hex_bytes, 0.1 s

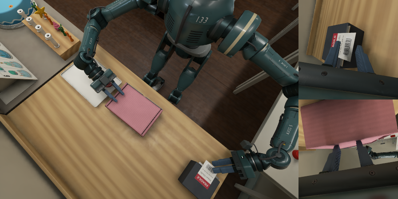R -125 604 211, 64 52 -56, 64 4 77, 35. L 298 610 -93, -83 52 -20, 39 80 45, 34. Base. Camera 698, 3 95 31, 100 -3 0

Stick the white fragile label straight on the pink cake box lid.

800800800800800800ADD80480080C800800800B05800800800
